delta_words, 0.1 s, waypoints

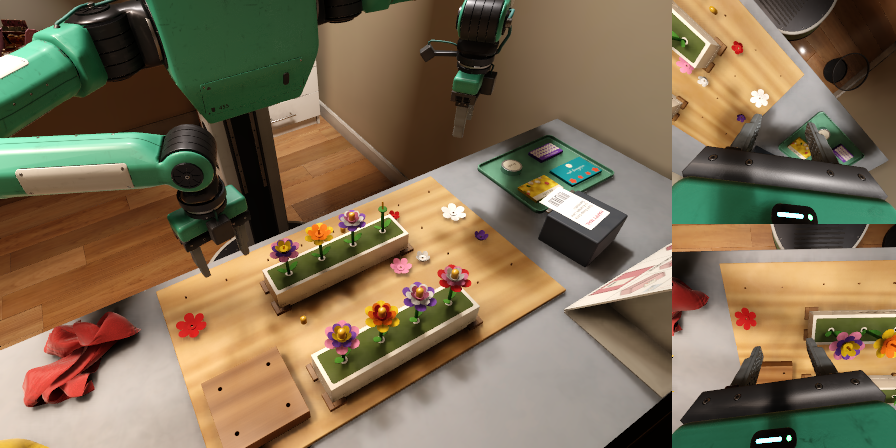R -215 549 484, 0 100 0, 78 0 62, 64. L 246 503 805, 0 100 0, 44 0 90, 65. Base. Camera 709, -3 70 71, 100 5 0

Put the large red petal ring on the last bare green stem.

R left 61 down 33 near 22 cw 2 L right 1 ccw 1 B500500500
